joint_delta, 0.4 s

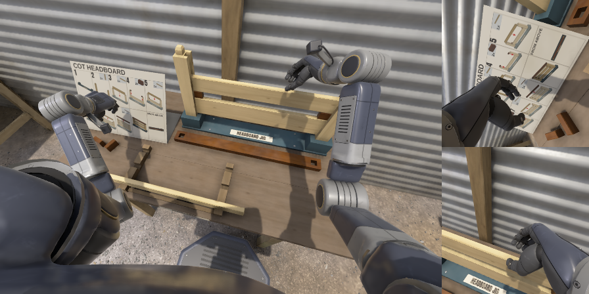R joints 5 51 -11 82 26 -80 22, 650 -78 1004, 14 47 -87, 99 0 16, 31, tips 15 24 124, 22 70 125, 4 70 126, -13 71 122, -28 72 109. L joints 61 32 -15 89 25 -74 -65, 464 578 868, 12 52 -85, -98 21 -1, 39, tips 15 -20 124, 24 -75 125, 6 -74 125, -10 -40 66, -22 -39 60. Torso joints 531. Base. Camera 102 19 1380, 53 14 -84, 25 -97 0

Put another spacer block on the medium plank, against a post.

Rt500500500i500500500m500500500r500500500l500500500 L576474526380596585283499t500500500i500500500m500500500r500500500l500500500 B500500500
